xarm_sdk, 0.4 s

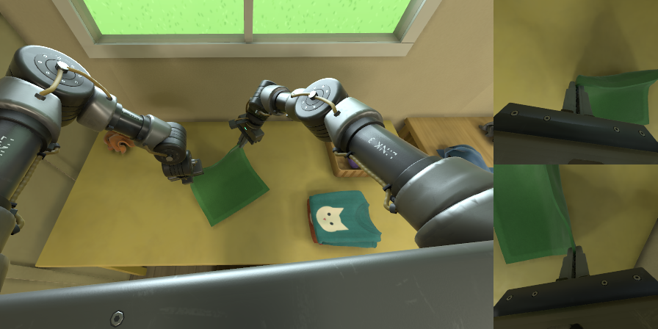R 656 -37 922, 2 35 -94, 84 51 21, 3. L 531 164 921, 37 6 -93, 17 -99 0, 3. Base. Head -6 57. Camera 120 -7 1604, 54 -5 -84, -10 -100 0
right.set_servo_cartesian([656.2, -36.8, 921.6, 167.6, -16.7, 125.0])
right.set_gripper_position(22)
left.set_servo_cartesian([531.2, 164.2, 921.4, -180.0, -22.0, 9.5])
left.set_gripper_position(22)
base.move(0.0, 0.0, 0.0)
head.move(-5.7, 57.4)

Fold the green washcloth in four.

right.set_servo_cartesian([656.7, -36.4, 922.1, 167.5, -16.7, 125.0])
right.set_gripper_position(0)
left.set_servo_cartesian([530.4, 163.9, 921.4, -180.0, -22.0, 9.6])
left.set_gripper_position(14)
head.move(-5.6, 57.3)
